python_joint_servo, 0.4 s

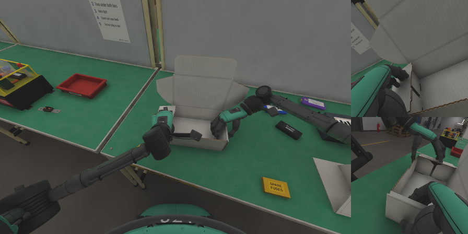R joints 55 53 -66 79 120 -79 -65, 408 -199 40, -41 16 -90, 10 99 13, 26, tips 15 28 123, 21 67 125, 4 71 125, -12 78 122, -28 67 110. L joints 27 29 -59 124 -14 -83 70, 432 23 77, 30 -8 -95, -95 -6 -30, 94, tips 14 4 124, 20 -104 124, 3 -106 124, -13 -95 121, -28 -95 106. Torso joints 280. Base. Head 0 46. Camera 114 1 529, 63 0 -77, 0 -100 0
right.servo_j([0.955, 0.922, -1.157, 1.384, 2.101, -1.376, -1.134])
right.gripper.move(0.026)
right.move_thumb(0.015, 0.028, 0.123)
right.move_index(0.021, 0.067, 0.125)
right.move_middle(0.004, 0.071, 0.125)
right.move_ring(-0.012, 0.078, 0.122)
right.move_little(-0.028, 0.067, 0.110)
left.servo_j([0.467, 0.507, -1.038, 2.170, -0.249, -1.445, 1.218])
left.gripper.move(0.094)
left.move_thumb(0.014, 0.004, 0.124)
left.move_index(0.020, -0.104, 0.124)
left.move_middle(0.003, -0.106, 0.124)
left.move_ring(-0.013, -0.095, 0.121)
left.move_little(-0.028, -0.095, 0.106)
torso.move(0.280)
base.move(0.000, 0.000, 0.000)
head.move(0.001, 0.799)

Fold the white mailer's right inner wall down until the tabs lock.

right.servo_j([0.877, 0.905, -1.080, 1.275, 2.256, -1.436, -1.330])
right.gripper.move(0.011)
right.move_thumb(0.016, 0.037, 0.121)
right.move_index(0.020, 0.058, 0.123)
right.move_middle(0.004, 0.067, 0.124)
right.move_ring(-0.012, 0.076, 0.122)
right.move_little(-0.028, 0.064, 0.110)
left.servo_j([0.475, 0.494, -1.028, 2.127, -0.179, -1.441, 1.194])
left.gripper.move(0.078)
left.move_thumb(0.015, 0.002, 0.124)
left.move_index(0.021, -0.097, 0.125)
left.move_middle(0.004, -0.101, 0.126)
left.move_little(-0.027, -0.096, 0.107)
head.move(0.003, 0.799)
